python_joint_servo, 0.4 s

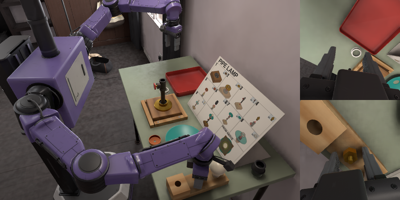R joints 80 43 95 70 -64 -103 -111, 610 -301 808, 0 0 -100, 18 98 0, 50. L joints 134 58 49 87 77 109 -151, 529 390 992, 0 0 -100, 69 -73 0, 59. Torso joints 671. Base. Camera 491 -720 1545, -7 76 -65, 100 5 -5
right.servo_j([1.390, 0.756, 1.655, 1.218, -1.122, -1.793, -1.938])
right.gripper.move(0.050)
left.servo_j([2.344, 1.019, 0.851, 1.520, 1.335, 1.901, -2.638])
left.gripper.move(0.059)
torso.move(0.671)
base.move(0.000, 0.000, 0.000)

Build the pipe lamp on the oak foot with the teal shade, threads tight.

right.servo_j([1.392, 0.755, 1.654, 1.217, -1.121, -1.794, -1.938])
right.gripper.move(0.001)
